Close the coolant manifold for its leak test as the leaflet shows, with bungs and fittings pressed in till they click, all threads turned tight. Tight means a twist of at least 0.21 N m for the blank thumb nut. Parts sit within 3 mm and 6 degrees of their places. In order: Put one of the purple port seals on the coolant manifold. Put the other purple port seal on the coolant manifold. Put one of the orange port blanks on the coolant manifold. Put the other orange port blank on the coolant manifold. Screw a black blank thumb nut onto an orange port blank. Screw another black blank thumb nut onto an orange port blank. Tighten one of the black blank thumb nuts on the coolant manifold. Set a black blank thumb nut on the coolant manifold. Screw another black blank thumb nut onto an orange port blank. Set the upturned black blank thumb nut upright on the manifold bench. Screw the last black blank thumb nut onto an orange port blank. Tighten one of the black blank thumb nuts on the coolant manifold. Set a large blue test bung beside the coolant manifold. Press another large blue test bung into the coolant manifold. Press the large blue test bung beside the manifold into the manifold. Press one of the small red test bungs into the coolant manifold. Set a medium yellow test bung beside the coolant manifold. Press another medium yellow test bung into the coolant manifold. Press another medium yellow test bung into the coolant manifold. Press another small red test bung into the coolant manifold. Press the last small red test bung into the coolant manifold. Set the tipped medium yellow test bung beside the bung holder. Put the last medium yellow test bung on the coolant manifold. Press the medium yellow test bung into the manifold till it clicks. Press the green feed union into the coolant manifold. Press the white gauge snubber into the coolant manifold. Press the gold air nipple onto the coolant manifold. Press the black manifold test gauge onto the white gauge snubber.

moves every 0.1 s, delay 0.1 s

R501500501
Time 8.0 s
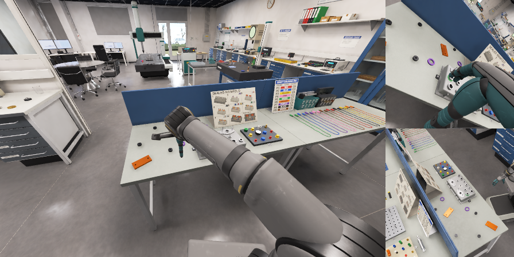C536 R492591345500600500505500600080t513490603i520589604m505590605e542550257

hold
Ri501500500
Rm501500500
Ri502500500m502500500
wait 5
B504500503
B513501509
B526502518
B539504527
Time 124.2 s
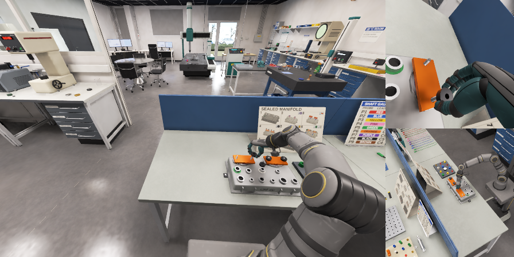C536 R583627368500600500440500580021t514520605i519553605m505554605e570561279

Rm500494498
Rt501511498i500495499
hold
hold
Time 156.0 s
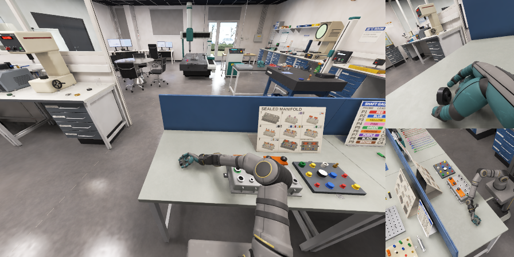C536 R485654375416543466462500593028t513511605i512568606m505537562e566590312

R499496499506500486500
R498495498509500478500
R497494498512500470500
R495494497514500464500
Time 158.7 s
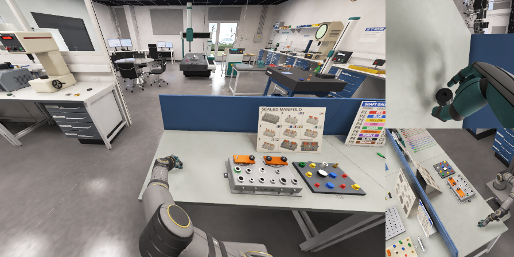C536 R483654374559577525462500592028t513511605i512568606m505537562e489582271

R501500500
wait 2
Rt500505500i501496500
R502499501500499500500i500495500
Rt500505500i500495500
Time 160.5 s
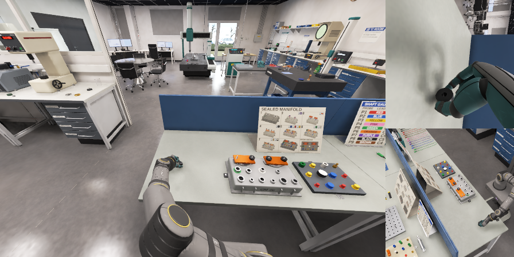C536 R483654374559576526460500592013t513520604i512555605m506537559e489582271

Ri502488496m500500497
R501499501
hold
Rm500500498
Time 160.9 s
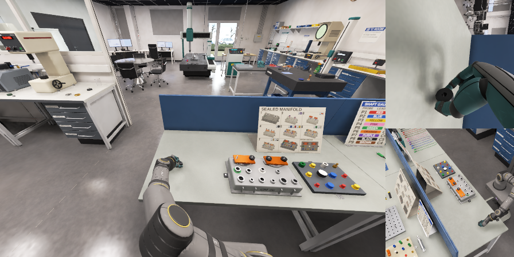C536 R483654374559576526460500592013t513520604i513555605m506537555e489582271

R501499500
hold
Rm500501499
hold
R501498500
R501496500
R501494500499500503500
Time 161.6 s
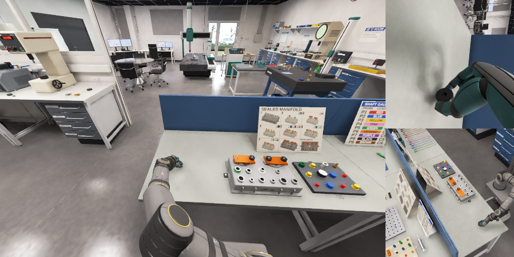C536 R483654374559576526460500592014t513520604i513555605m506538553e489582271

R501493501496500508500
R503493501493500516500
R505494502488500526500
R506495502485500534500
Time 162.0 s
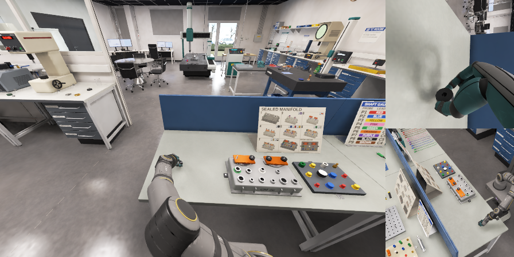C536 R483652374548585520460501592014t513520604i513555605m506538553e496575275

R507496503484500538500
R506495503484500540500
R506495504484500539500e577481540
R506495504484500540500e576492538
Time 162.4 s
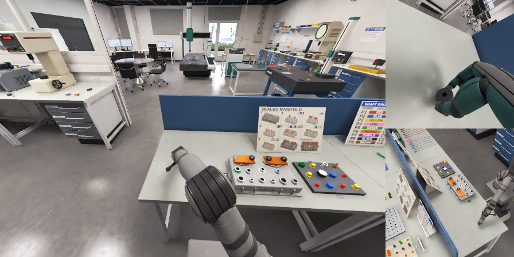C536 R484653374514599505460501592014t513520604i513555605m506538553e511566284

R506496504484500540500e576503537
R506498504484500541500e578513537
R506499504484500541500e578523536
R506499504484500541500
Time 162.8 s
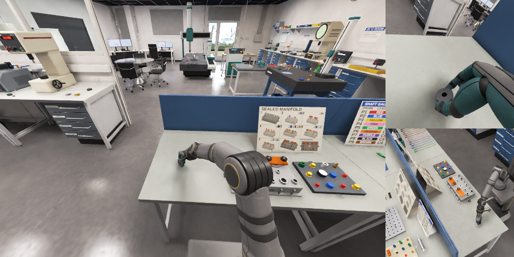C536 R484653374468594485460501592014t513520604i513555605m506538553e540566299

R506499504485501539500
R505499504487501534500
R504500504490501527500
R503501502493500519500
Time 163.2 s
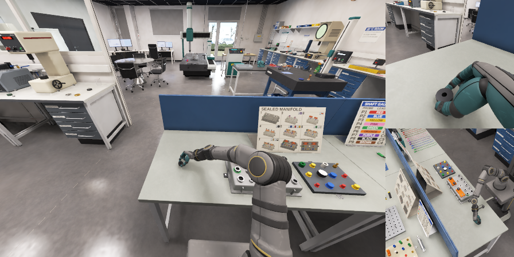C536 R484653374439574473460500592014t513520604i513555605m506538553e555575306

R502501501496500511500
hold
hold
hold
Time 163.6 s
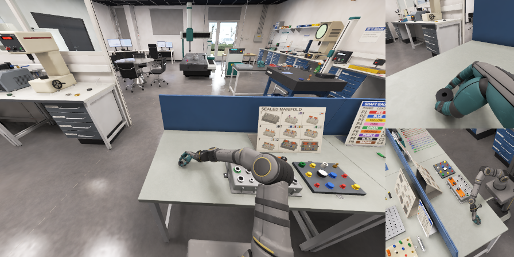C536 R485653374430565470460500592014t513520604i513555605m506538553e561581308

hold
hold
hold
R500500499
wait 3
R500501500
R500503500
R500504500
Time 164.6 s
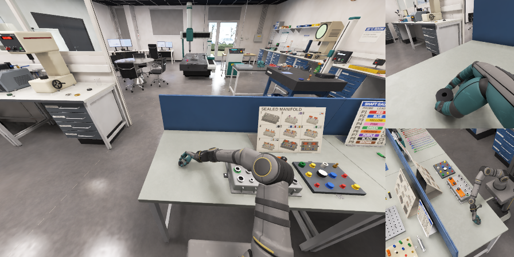C536 R484653374430565470460500592014t513520604i513555605m506538553e561581309

R501504500
hold
hold
hold
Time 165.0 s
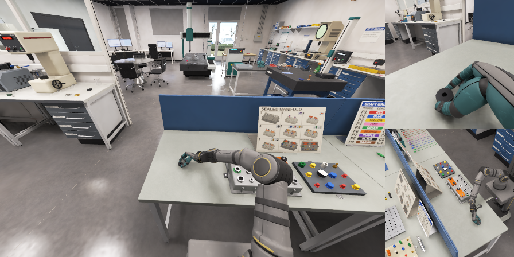C536 R484655374430565470460500592014t513520604i513555605m506538553e562582309

hold
Rt501507499i501494499
Rt499500500i500499500
Rt500499500i500501500
Rt500498500i500501500
Rt500498500i500502500
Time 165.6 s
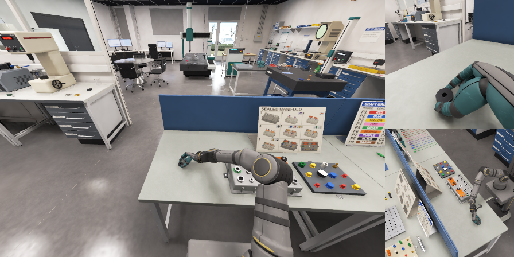C536 R485655374430565470460500592016t512518605i512556606m506538553e562582309

Rt500497500i500503500
Rt500492500i500509500m500499503
Rt500488500i500514500m500499506
Rt500488500i500515500m500499506
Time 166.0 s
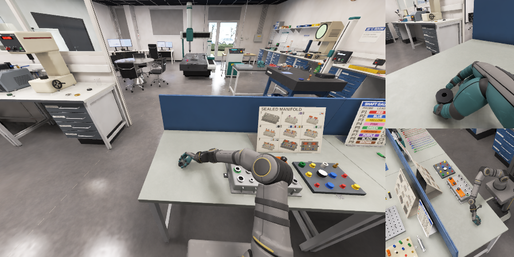C536 R485655374430565470460500592028t512511605i512566606m506537556e562582309

Rm500500505
Rm500500504
hold
hold
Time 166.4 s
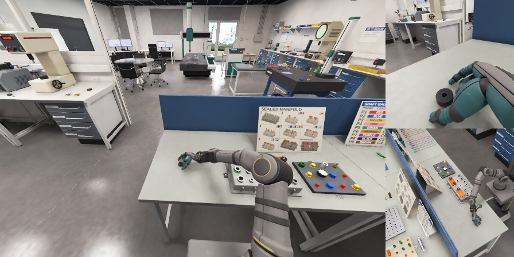C536 R485655374430565470460500592040t512503605i512576606m506536562e562582309

hold
R500498500501500498500
R500496500503499494500
R498493499506498486500
R497491498511497476500
R496488497515497468500
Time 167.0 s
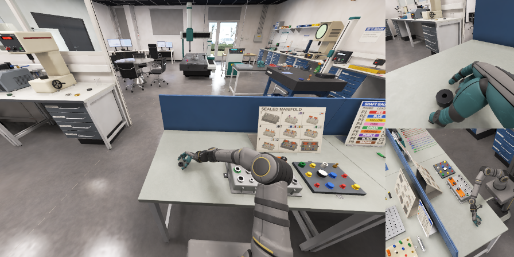C536 R484654374434569471460500591041t512503605i512576606m506536562e560580308

R495487497518496462500
R495485497519496461500
R495485498519496462500
R496486499517497468500
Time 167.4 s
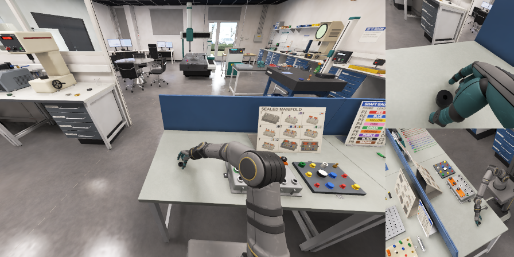C536 R484652374471594485455500589041t512503605i512576606m506536562e538565297

R497489499513498475500
R498492500509499483500
hold
hold
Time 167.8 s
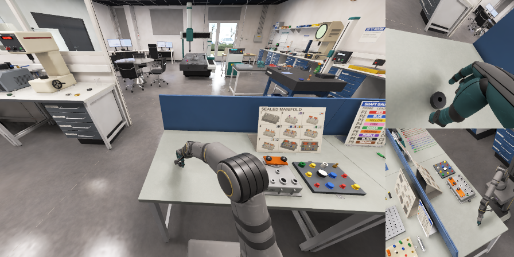C536 R484649374497600499453500588041t512503605i512576606m506536562e527562290

R501499500501500498500
hold
hold
hold
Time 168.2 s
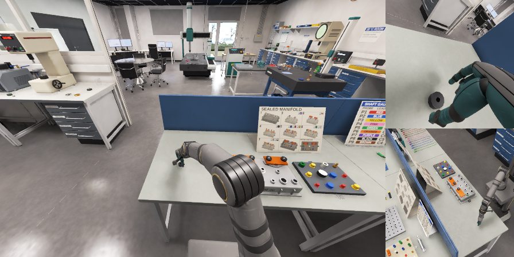C536 R484648374500600500453500588041t512503605i512576606m506536562e526562290

hold
hold
R502500500
hold
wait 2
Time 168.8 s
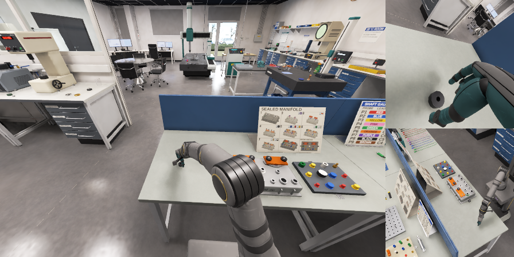C536 R484648374500600500453500588041t512503605i512576606m506536562e526562290

R501499501
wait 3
Rt500499500i501502500m499500504
Rt500495500i503507500m499504519
Rt500490500i505511500m499524537
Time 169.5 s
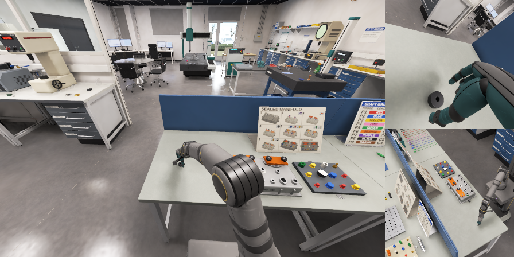C536 R484648374500600500453500588041t512502605i513576606m505536563e526562290

Rt500489499i505511499m499544537
Ri505507499m499543522
Rm502532506
Rm502516500
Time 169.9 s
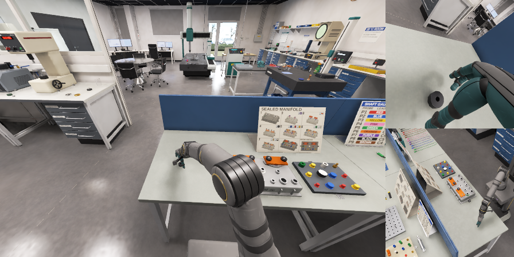C536 R484648374500600500453500588077t512491604i518589604m504574606e526562290

hold
R501501500t500502500i500495501m501498499
R501507500500498500500t500504501i500492501
R501513500500496500500t500508501i500493501m500496500
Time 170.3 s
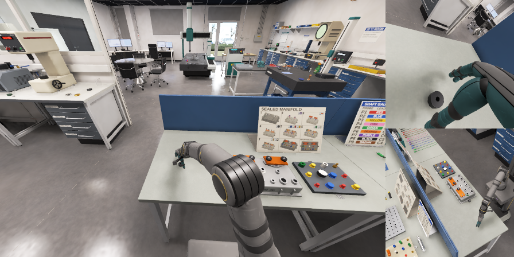C536 R484648374500600500453500588080t512491604i520588605m506588605e526562290

R501517500500495500500t500507501i500495500m500495500
R501517500t500506500i500495500m500495500
R501512500t500504500i500495500m500495500
R501507500t500504500i500495500m500495500
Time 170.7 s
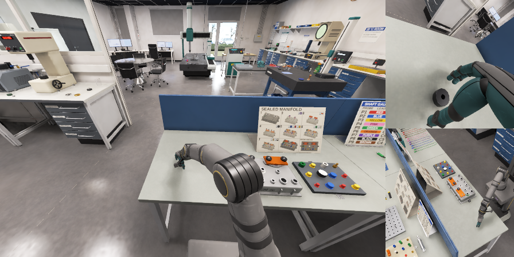C536 R484654374500600500449500586067t512500605i520578605m506581605e527564293

Rt500505500i500495500m500495500
Ri500495500m500495500
Rt500504500i500495500m500495500
Rt500504500i500495500m500495500
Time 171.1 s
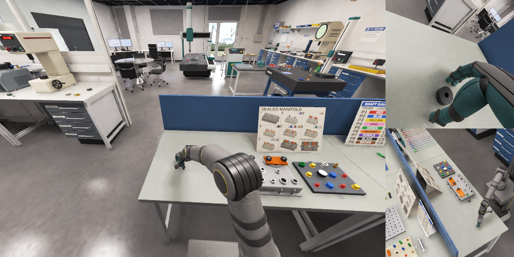C536 R484655374500600500449500586057t512504605i520573605m506576605e527564294

Rt500504500i500495500m500495500
Rt500504500i500495500m500495500
Rt500504500i500495500m500495500
Rt500504500i500495500m500495500
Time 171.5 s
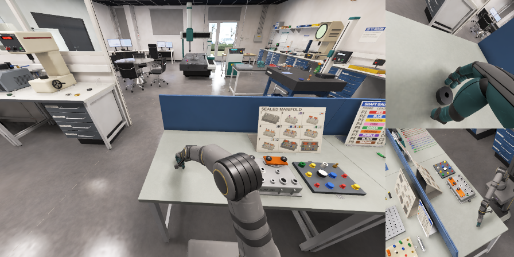C536 R484655374500600500449500586047t512508605i520566605m506570605e527564294

Rt500504500i500495500m500495500
Rt500504500i500495500m500495500
Rt500504500i500495500m500495500
Rt500504500i500495500m500495500
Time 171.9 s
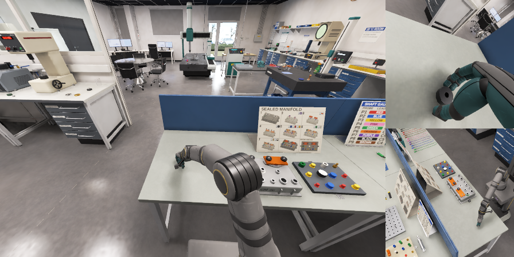C536 R484655374500600500449500586036t512513605i520560605m505564605e527564294

Rt500505500i500495500m500495500
Rt500505500i500494500m500495500
Rt500505500i500494500m500495500
Rt501500500i500499500m500495500
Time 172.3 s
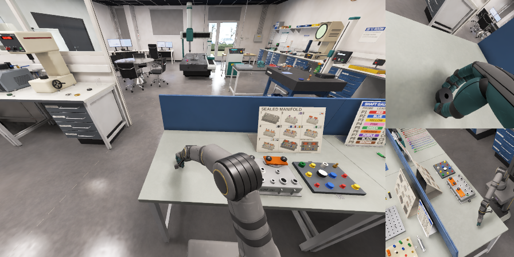C536 R484655374500600500449500586026t512518605i520555606m505558605e527564294

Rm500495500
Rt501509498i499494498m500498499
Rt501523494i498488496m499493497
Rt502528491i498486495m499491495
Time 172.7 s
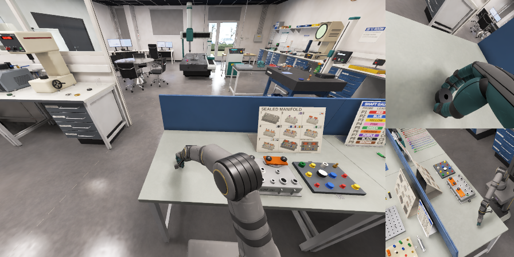C536 R484655374500600500449500586023t513517605i520553606m505554606e527564294

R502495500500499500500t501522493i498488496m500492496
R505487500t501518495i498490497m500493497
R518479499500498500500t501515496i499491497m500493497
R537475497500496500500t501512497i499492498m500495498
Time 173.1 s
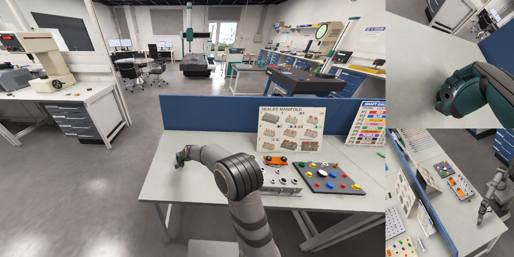C536 R485654374500600500448500585021t512520604i520553606m505555605e528564293

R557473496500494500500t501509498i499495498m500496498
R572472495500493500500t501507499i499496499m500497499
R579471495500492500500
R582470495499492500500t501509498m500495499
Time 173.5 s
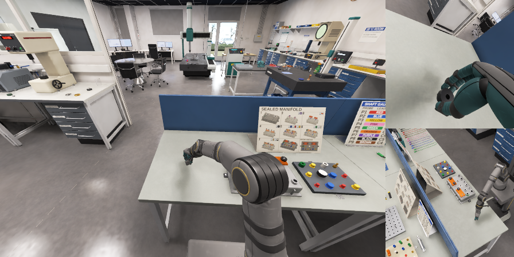C536 R502645373500600500443500582021t512519604i520552605m505555605e542558287

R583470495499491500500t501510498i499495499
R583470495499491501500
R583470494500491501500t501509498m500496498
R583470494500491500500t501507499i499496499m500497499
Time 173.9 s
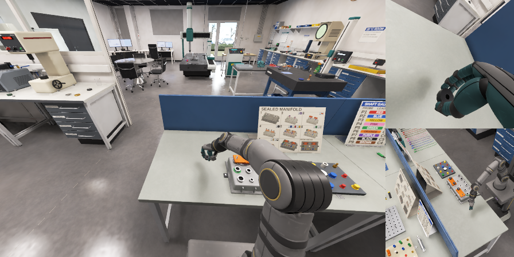C536 R525636371500600500436500577021t512520604i520552606m505555605e550556283

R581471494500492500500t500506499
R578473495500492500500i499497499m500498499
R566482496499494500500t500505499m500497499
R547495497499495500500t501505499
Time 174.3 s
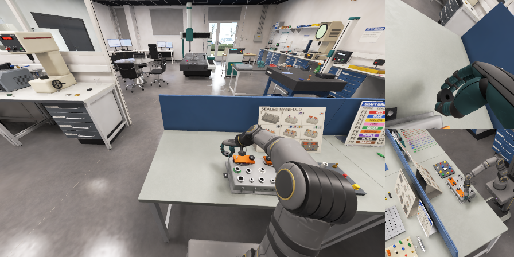C536 R550627370500600501430500571022t512519605i520552606m506555605e556556280

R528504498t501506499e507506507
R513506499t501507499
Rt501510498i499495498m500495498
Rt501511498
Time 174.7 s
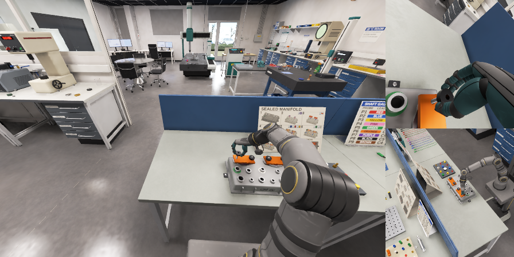C536 R563626369500600500427500568022t512519605i520552606m506555605e559558282

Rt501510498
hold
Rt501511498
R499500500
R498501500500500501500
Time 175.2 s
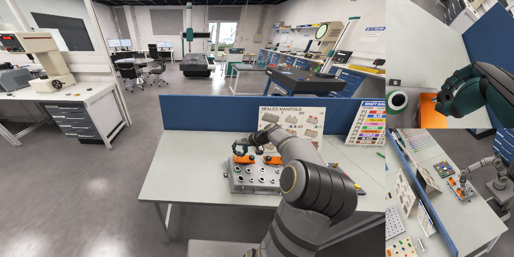C536 R563627369500600500427500568021t512519605i520552605m506555605e559558283

R497501500
R498502500
R499502500
R499503500t501509498
